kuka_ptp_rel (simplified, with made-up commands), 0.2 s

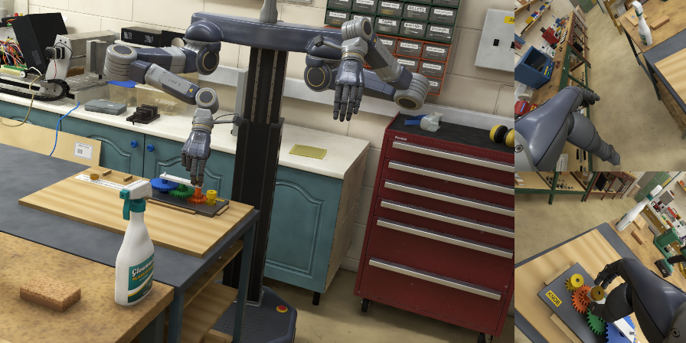R joints 37 87 -108 115 41 -71 88, 455 -95 99, 0 -1 -100, 100 5 -1, 31, tips 14 23 124, 23 70 125, 6 70 125, -10 43 56, -22 42 51. L joints 66 94 -50 108 81 -99 38, 447 277 360, 0 0 -100, -100 0 0, 96, tips 15 12 123, 21 -106 124, 4 -106 125, -13 -107 122, -28 -104 102. Torso joints 649. Base. Camera 2034 261 724, -93 -11 -34, -16 98 11

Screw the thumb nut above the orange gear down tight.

R: PTP_REL {A1 5.99, A2 5.01, A3 -3.13, A4 -1.56, A5 8.06, A6 21.52, A7 -23.77}
R: GRIP(32.5)
R: SET_ring({ring_x 0.1, ring_y -1.8, ring_z 4.4})
R: SET_little({little_x 0.7, little_y -2.5, little_z 3.7})
L: PTP_REL {A1 -0.03, A2 0.03, A3 0.00, A4 -0.15, A5 0.01, A6 0.00, A7 -0.10}
